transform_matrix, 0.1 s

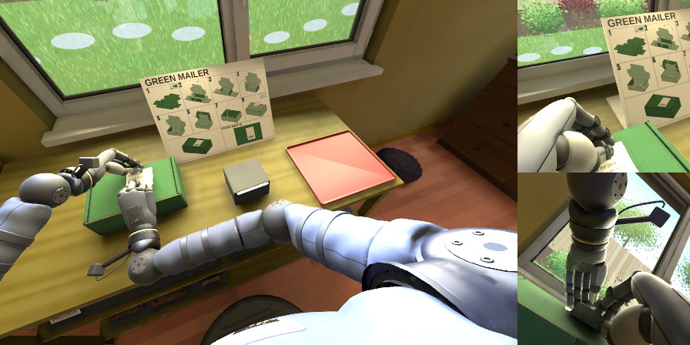R 534 184 105, 87 3 -50, 50 2 87, 0, tips 15 42 123, 24 53 125, 6 53 125, -10 43 56, -22 41 51. L 618 181 106, 17 -55 -82, -98 -1 -20, 0, tips 15 -44 124, 22 -53 126, 4 -52 125, -13 -50 121, -28 -53 110. Base. Head -20 52. Camera 121 -26 588, 58 -21 -78, -34 -94 0
right matrix: -0.039 0.500 0.865 0.534 0.999 0.021 0.033 0.184 -0.002 0.866 -0.500 0.105; gripper: 0.000; thumb: 0.015 0.042 0.123; index: 0.024 0.053 0.125; middle: 0.006 0.053 0.125; ring: -0.010 0.043 0.056; little: -0.022 0.041 0.051
left matrix: -0.103 -0.981 0.167 0.618 -0.837 -0.006 -0.547 0.181 0.538 -0.196 -0.820 0.106; gripper: 0.000; thumb: 0.015 -0.044 0.124; index: 0.022 -0.053 0.126; middle: 0.004 -0.052 0.125; ring: -0.013 -0.050 0.121; little: -0.028 -0.053 0.110
base: 0.000 0.000 0.000
head: -0.352 0.901

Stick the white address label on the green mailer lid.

right matrix: -0.042 0.500 0.865 0.534 0.999 0.022 0.035 0.184 -0.001 0.866 -0.500 0.105; thumb: 0.016 0.052 0.120; index: 0.022 0.046 0.122; middle: 0.005 0.047 0.122; ring: -0.011 0.043 0.056; little: -0.021 0.041 0.052
left matrix: -0.101 -0.981 0.163 0.617 -0.837 -0.005 -0.547 0.181 0.538 -0.192 -0.821 0.095; thumb: 0.015 -0.047 0.123; index: 0.021 -0.050 0.125; ring: -0.013 -0.051 0.122
